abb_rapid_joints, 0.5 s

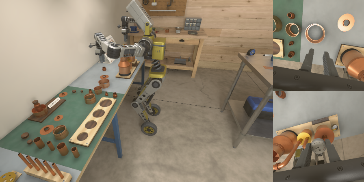R joints 126 53 -95 120 -60 99 71, 329 -192 318, 0 0 -100, -4 -100 0, 35. L joints 113 63 -99 111 -76 98 44, 398 281 249, 0 0 -100, -7 -100 0, 25. Torso joints 364. Base. Camera -195 1324 720, 22 -79 -57, -97 -25 -2
T_ROB_R: MoveAbsJ [125.6,53.0,-95.2,120.1,-59.9,99.5,70.7], vmax, fine, tool0;
T_ROB_R: g_MoveTo 35.5;
T_ROB_L: MoveAbsJ [113.1,63.0,-98.6,110.7,-76.2,97.6,43.8], vmax, fine, tool0;
T_ROB_L: g_MoveTo 24.9;
Set_torso [364.3];
Set_base [0.0,0.0,0.0];

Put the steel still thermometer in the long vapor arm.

T_ROB_R: MoveAbsJ [129.4,31.2,-89.3,111.3,-50.8,96.7,84.9], vmax, fine, tool0;
T_ROB_R: g_MoveTo 20.1;
